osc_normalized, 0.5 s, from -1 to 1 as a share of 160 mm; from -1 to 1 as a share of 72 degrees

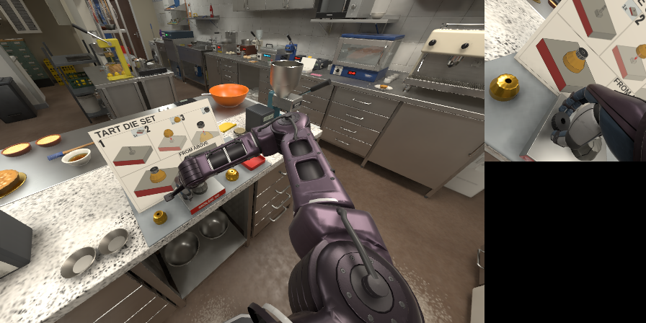R 519 -164 56, 0 0 -100, 100 -2 0, 30, tips 12 17 104, 20 60 106, 6 61 105, -9 36 47, -19 35 43. Base. Head -43 41. Camera 113 -60 530, 56 -51 -65, -68 -74 0

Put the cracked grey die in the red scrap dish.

[-0.001, 0.000, -0.002, 0.000, 0.000, 0.000, 0.05, 0.000, 0.000, 0.000, 0.000, 0.004, 0.000, 0.000, 0.011, 0.000, 0.001, -0.014, 0.040, 0.005, -0.010, 0.039, 0.000, 0.000, 0.000, 0.000, 0.000]
